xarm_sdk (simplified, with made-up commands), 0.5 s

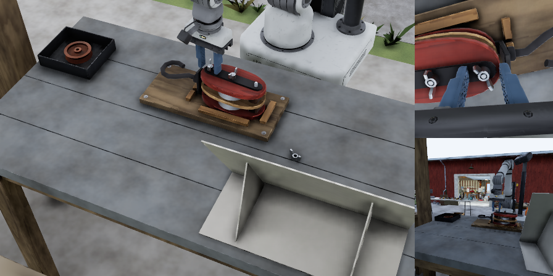R 444 -34 945, 0 -1 -100, -3 -100 1, 38. Base. Camera 1413 615 1932, -56 -39 -73, -53 84 -4
arm.set_servo_cartesian([443.7, -34.2, 944.5, 179.7, 0.0, -1.5])
arm.set_gripper_position(292)
base.move(0.0, 0.0, 0.0)

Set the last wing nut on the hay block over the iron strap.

arm.set_servo_cartesian([443.9, -32.8, 959.1, 179.7, 0.0, -1.2])
arm.set_gripper_position(269)
base.move(-0.2, 0.0, 0.0)
